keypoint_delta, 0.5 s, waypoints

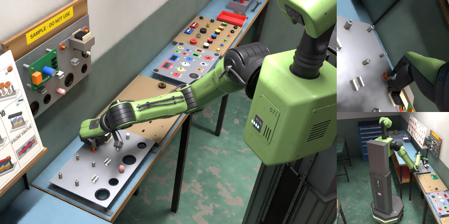R -177 973 998, 2 93 37, -100 -1 6, 5, tips 16 33 124, 15 62 126, 7 43 75, -10 40 66. Base. Camera 1011, 5 63 77, 100 -8 0

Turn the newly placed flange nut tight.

R518500479496500503487500497t499499500i500500500r500500500 B500500499
